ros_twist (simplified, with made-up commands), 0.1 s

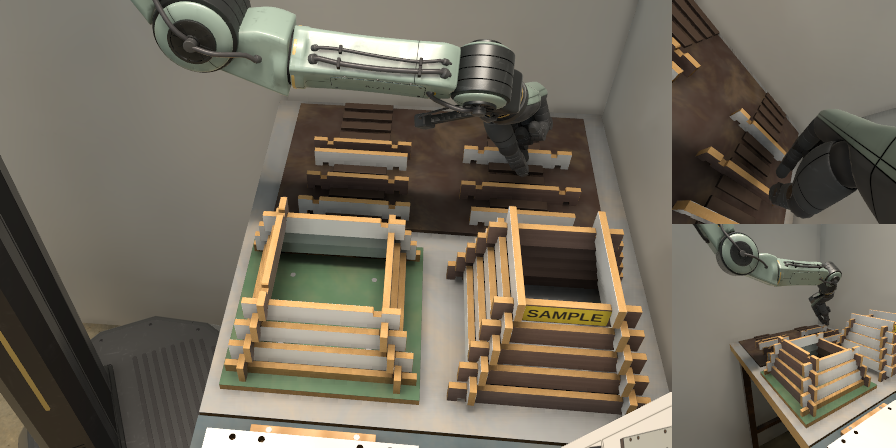R 688 -197 99, 31 -23 -92, 59 80 0, 1, tips 19 41 149, 21 71 150, 8 52 90, -13 48 79. Base. Camera 160 -864 818, 22 65 -73, 94 -34 -2

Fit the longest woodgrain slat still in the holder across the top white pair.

twist: {linear: {x: 0.017, y: 0.004, z: -0.098}, angular: {x: -0.05, y: -0.04, z: 0.13}}
gripper: {position: 0.001}
thumb: {thumb_x: 0.000, thumb_y: 0.000, thumb_z: 0.000}
index: {index_x: 0.000, index_y: 0.000, index_z: 0.000}
middle: {middle_x: 0.000, middle_y: 0.000, middle_z: 0.000}
ring: {ring_x: 0.000, ring_y: 0.000, ring_z: 0.000}
cmd_vel: {linear: {x: 0.000, y: 0.000}, angular: {z: 0.00}}
